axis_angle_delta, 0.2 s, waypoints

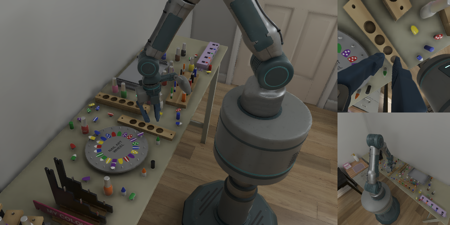R 335 270 875, -9 -7 -99, -57 -81 11, 24. Base. Camera -248 969 1672, 46 -61 -64, -78 -63 5

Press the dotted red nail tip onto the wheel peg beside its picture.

position: -0.2 -5.5 -0.1; rotation: -0.07 0.13 -0.99 17.7
base: 0.0 0.0 0.0
